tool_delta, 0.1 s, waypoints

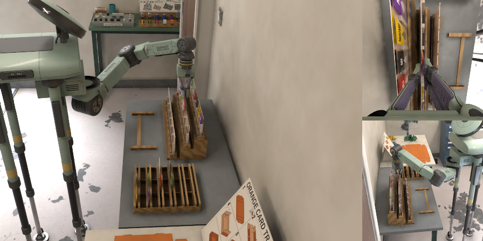R 56 877 1608, 1 99 -16, -100 0 -9, 4. Base. Camera 1108, 2 54 84, 100 -4 0

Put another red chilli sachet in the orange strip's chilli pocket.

R496500506500499500496 B500500500
